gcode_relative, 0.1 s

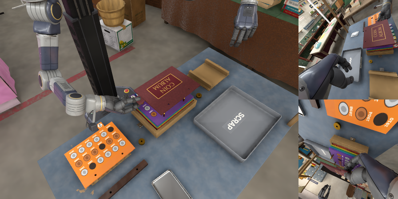R 539 -118 135, 40 88 26, 3 27 -96, 0, tips 15 41 124, 24 55 125, 8 58 124, -10 43 56, -22 42 51. L 648 315 263, 0 0 -100, -57 82 0, 19, tips 15 -30 124, 23 -64 126, 6 -64 125, -10 -40 66, -22 -39 60. Base. Camera 926 -382 727, -48 40 -79, 66 75 -2

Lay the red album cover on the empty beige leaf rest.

T1 G91 G1 X1.7 Y21.8 Z2.0 A0.1 B0.3 C0.5 S0.0
